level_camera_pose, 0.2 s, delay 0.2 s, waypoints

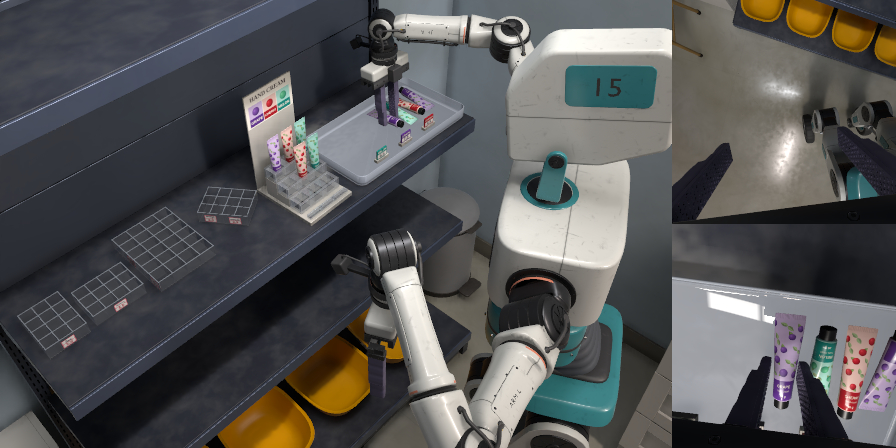R 92 1058 1473, 7 100 -6, 72 0 69, 31. L 49 973 665, 0 100 0, 33 0 94, 128. Base. Camera 2079, -3 70 71, 100 4 0
R523765618507600494572500569031 L512743416500600500533500594128 B500500500

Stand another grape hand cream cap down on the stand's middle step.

R523764618506600495572499570019
